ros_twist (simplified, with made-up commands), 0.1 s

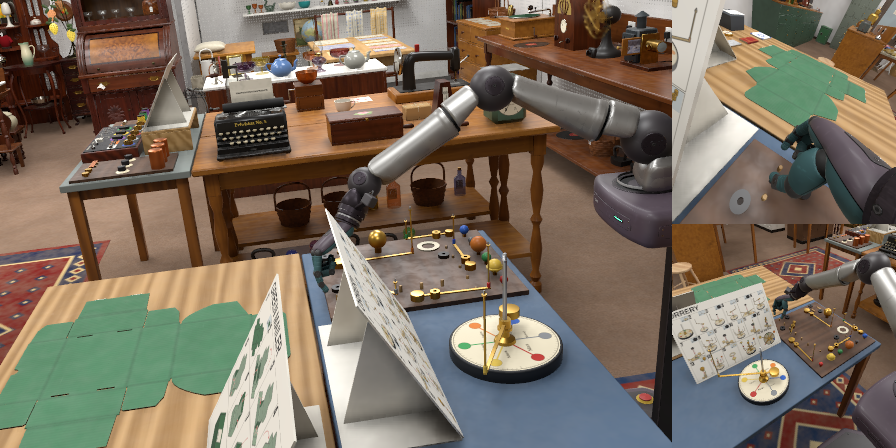R 765 44 55, -9 33 -94, 97 25 0, 23, tips 15 20 124, 15 73 125, 6 44 74, -10 40 66, -21 39 59. Base. Camera 773 1422 736, -1 -93 -36, -99 5 -9

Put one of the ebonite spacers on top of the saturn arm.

twist: {linear: {x: -0.070, y: -0.002, z: 0.079}, angular: {x: 0.00, y: 0.00, z: 0.00}}
gripper: {position: 0.023}
thumb: {thumb_x: 0.000, thumb_y: 0.000, thumb_z: 0.000}
index: {index_x: 0.000, index_y: 0.000, index_z: 0.000}
middle: {middle_x: 0.000, middle_y: 0.000, middle_z: 0.000}
ring: {ring_x: 0.000, ring_y: 0.000, ring_z: 0.000}
little: {little_x: 0.000, little_y: 0.000, little_z: 0.000}
cmd_vel: {linear: {x: 0.000, y: 0.000}, angular: {z: 0.00}}
